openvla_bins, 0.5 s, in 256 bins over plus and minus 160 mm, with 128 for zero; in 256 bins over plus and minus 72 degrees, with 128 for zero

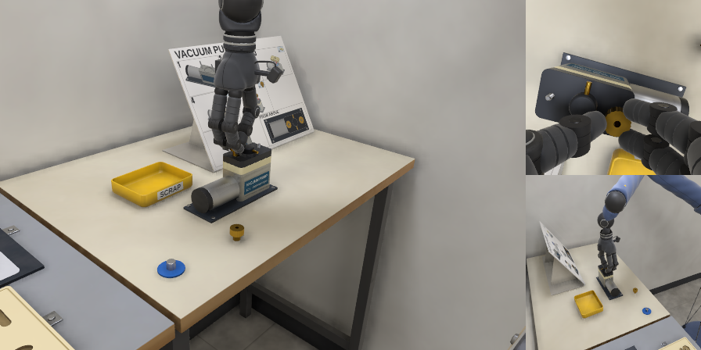R -52 -70 893, -5 90 42, -46 35 -81, 13, tips 0 -18 176, 15 18 177, -15 16 177. Base. Camera 444, 5 -91 -42

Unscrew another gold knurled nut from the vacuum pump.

126 128 128 133 41 88 0 128 128 128 128 128 128 128 128 128 128 128 128
